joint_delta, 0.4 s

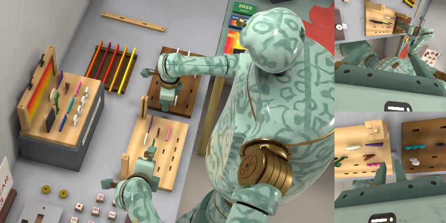R joints -3 26 -14 119 73 -133 71, 300 -262 84, 0 0 -100, 4 -100 0, 22. L joints 32 62 -40 128 125 -75 60, 314 140 298, -9 -77 -64, -7 -63 77, 110. Torso joints 466. Base. Camera 269 944 1628, 1 -61 -80, -99 -13 9

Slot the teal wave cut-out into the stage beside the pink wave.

R479440607467454495815500 B500500500
